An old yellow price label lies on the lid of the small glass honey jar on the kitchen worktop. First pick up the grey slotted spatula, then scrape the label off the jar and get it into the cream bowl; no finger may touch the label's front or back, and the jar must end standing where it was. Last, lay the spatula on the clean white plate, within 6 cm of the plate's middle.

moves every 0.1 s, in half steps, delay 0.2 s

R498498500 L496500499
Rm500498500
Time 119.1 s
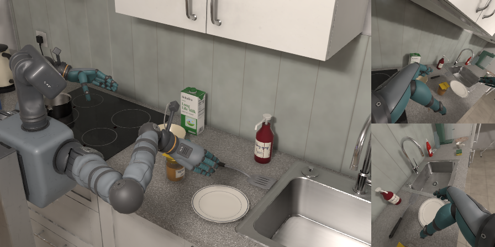C530 R509699543525565572586519453096t515488623i521606624m504606625r487607622l472604602e462670455 L423680617561554442427511433096t515512623i521394624m504394625r487393622l472396602e340714626

Ri498500500m500481499r500489501l500498501
R497500497i496500500m500456485r500458494l502476507
Ri495500500m502445462r502437467l506446496
Rm502458456r503449447l507439468
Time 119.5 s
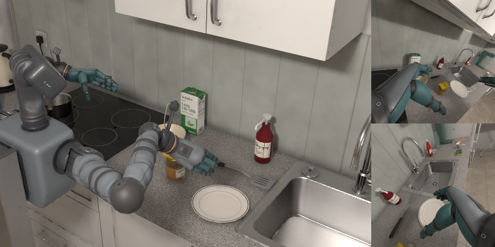C530 R509699543525565572586519453092t515488623i519606624m504585623r487591622l472598605e462670455 L423680617561554442427511433096t515512623i521394624m504394625r487393622l472396602e340714626

Ri498500500m502482468r502476456l505461455
Rr501496479l501489465
Rm500499494l500501483
Ri500499500m500500496r500501495
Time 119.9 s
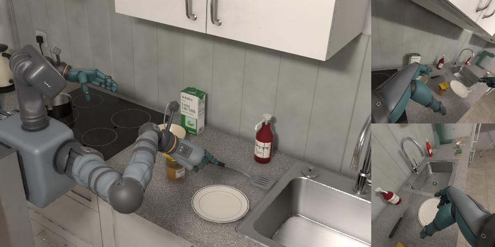C530 R509699543525565572586519453072t515488623i516605624m506544579r490540571l478538566e462670455 L423680617561554442427511433096t515512623i521394624m504394625r487393622l472396602e340714626

R500502508499496498500t500506501i500494501l501500497
R501504521495490497500t500511501i500489501
R505510536489482495500t500512501i499485498r500500499
R510514550485476494500t500511499i499486492
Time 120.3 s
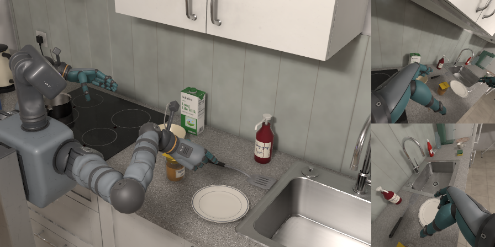C530 R509700545523566571588517456063t515494624i516599625m506544575r490540566l479539560e464670457 L423680616561554442427511433096t515512623i521394624m504394625r487393622l472396602e340714626

R512516559483472492500t500511494i500487485
R512516561483472492500t500513485i501489485
R510516560483472492500t500511484i501491491
R508518558482470491500t501508488i501497497
